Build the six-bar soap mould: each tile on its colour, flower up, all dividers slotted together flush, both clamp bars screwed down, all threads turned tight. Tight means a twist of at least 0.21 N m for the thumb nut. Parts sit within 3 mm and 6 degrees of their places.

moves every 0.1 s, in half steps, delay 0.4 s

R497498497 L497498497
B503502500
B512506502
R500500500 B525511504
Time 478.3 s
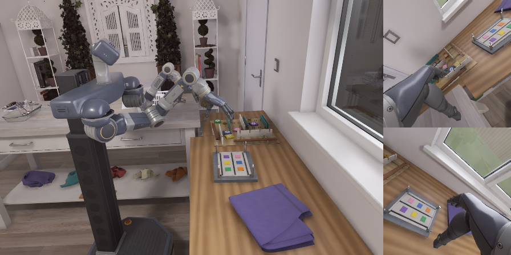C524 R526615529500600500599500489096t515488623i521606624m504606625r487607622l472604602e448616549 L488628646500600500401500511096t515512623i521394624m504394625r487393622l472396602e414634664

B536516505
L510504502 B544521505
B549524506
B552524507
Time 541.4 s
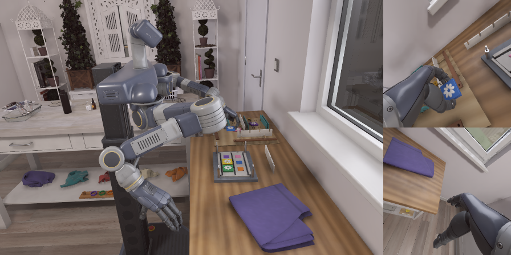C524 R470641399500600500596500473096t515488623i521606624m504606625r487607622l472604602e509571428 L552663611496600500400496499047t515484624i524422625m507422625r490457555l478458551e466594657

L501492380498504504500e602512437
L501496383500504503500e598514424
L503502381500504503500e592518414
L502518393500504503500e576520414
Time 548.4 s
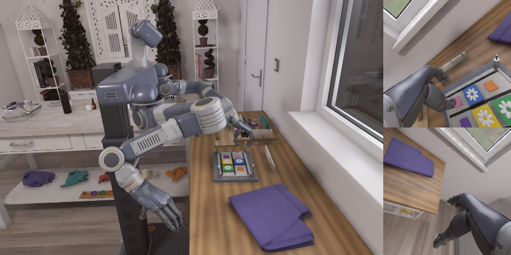C524 R470642399500600500596500473096t515488623i521606624m504606625r487607622l472604602e509571428 L561661556493600500400493498042t515482624i524425625m506425625r490460566l479461560e512602630

L560502608502476496500t500502500e484498515
L560502605500478497500t500501500e491498508
L560502605502478496500e497498503
L559502606502476496500e504500496
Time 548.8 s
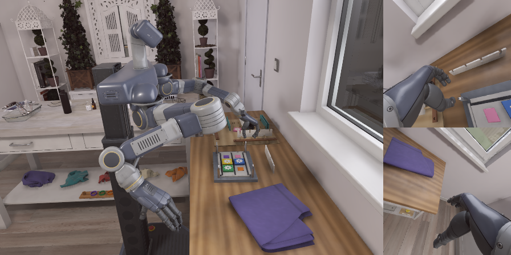C524 R470642399500600500596500473096t515488623i521606624m504606625r487607622l472604602e509571428 L575662579494600499402494480037t515479624i523427625m506427625r490460566l479461560e505601638

L559502606502476496500e510502491
L560504605502476496500e519502483
L560508605502476496500e528502474
L558514599502478496500e536506465
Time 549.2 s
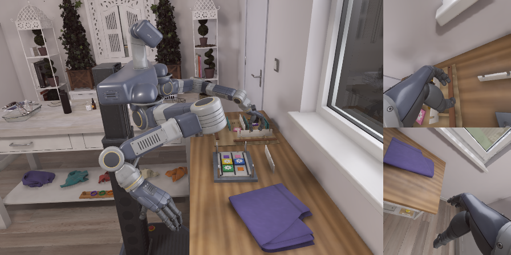C524 R470641399500600500596500473096t515488623i521606624m504606625r487607622l472604602e509571428 L589662603496600499407496463040t515481624i524426625m506426625r490460566l479461560e502601640

L547534582503482497500
L534554558503486497500
L517556531
L505548509
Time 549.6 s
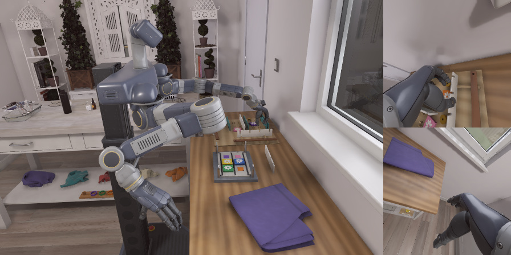C524 R470642399500600500596500473096t515488623i521606624m504606625r487607622l472604602e509571428 L603664626499600499416498446040t515481624i524426625m506426625r490460566l479461560e506601637

L499532499
L497514497
hold
hold
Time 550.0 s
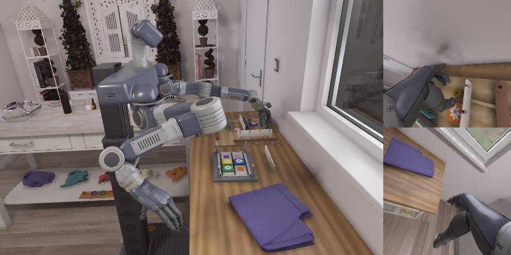C524 R470642399500600500596500473096t515488623i521606624m504606625r487607622l472604602e509571428 L611675641500600500422500438040t515481624i524426625m506426625r490460566l479461560e513607627

hold
hold
hold
L499498499
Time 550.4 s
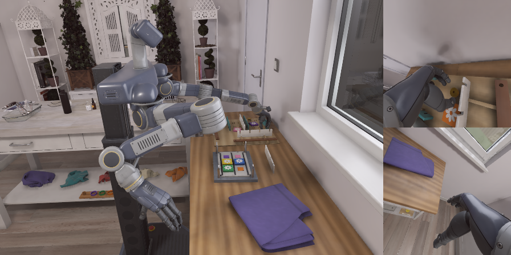C524 R470641399500600500596500473096t515488623i521606624m504606625r487607622l472604602e509571428 L612678640500600500422500438040t515481624i524426625m506426625r490460566l479461560e513608626

hold
hold
L497498500
hold
hold
L497498500
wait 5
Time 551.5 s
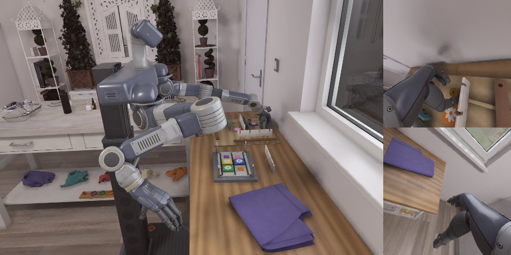C524 R470641399500600500596500473096t515488623i521606624m504606625r487607622l472604602e509571428 L612678640500600500422500438040t515481624i524426625m506426625r490460566l479461560e513608626

L496504501500498500500t500498500m500501500
L497510503t500493499i500503500m500503499r500500499l500500499
L497516503t500498500i500501500m500501500r499500500l501500500
L497518503t500493499i500504499m500503499r500500499l500500499
L497518503t500501500i500502500m500502500r500500501l500500501
L497518500t500497500i500502500r501500500l500499500
L497516500t500503501r500500501l500500501
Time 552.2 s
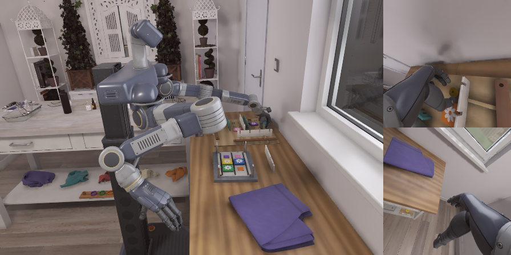C524 R470641399500600500596500473096t515488623i521606624m504606625r487607622l472604602e509571428 L612680640500600500422500437035t515477624i524427625m506427625r490460566l478461559e514609625

L497512500t500496500i500501500m500501500r500500499l501500499
L497508500t500502500i500500501m500500501r499500500l501500500
L497504500
hold
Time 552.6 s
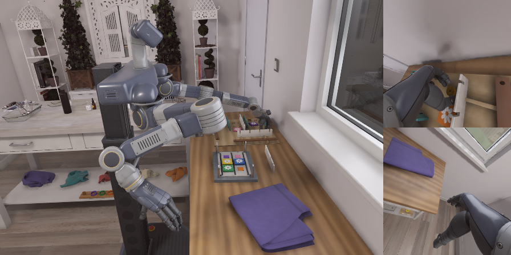C524 R470641399500600500596500473096t515488623i521606624m504606625r487607622l472604602e509571428 L612684640500600500422500437031t515475624i523429625m506429625r490460566l478461559e514611623

L497500500
Li500500499
hold
hold
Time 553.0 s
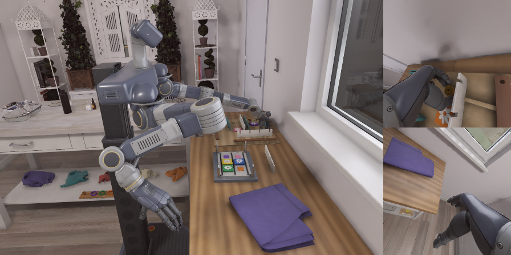C524 R470642399500600500596500473096t515488623i521606624m504606625r487607622l472604602e509571428 L612686641500600500422500437032t515477624i524429626m506429626r490460566l479461559e515612622

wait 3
Lt500496500i500504500m500506499
hold
Lt500496500i500504500
Lt500496500i500504500m500504500
Li500504500m500504500
Lt500501500i500504500m500501500
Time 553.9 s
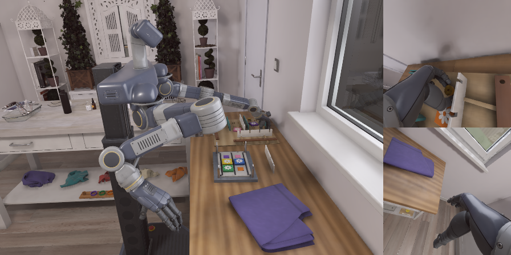C524 R470642399500600500596500473096t515488623i521606624m504606625r487607622l472604602e509571428 L612686640500600500422500437028t515475624i524431625m506432625r490460566l479461559e515612622

Lt500498500i500499500
Lt500493498i500501499m500502499r500500499l500500499
Lt501488497i499503499m500504499r500500497l500500497
Lt501488497i499505499m500505498
